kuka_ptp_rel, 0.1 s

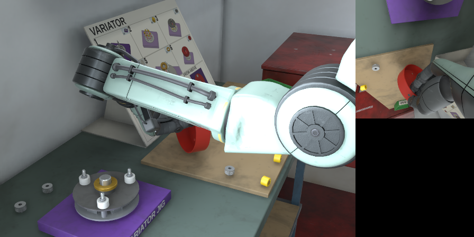R joints 3 26 68 -55 -94 -46, 578 -241 925, -50 -85 -12, 56 -22 -80, 0, tips 19 48 148, 30 64 149, 9 63 151, -13 52 67. Torso joints 706. Camera 238 451 1278, 44 -79 -43, -88 -48 0

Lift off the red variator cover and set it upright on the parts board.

PTP_REL {A1 -0.01, A2 0.04, A3 -0.40, A4 0.01, A5 0.20, A6 0.30}
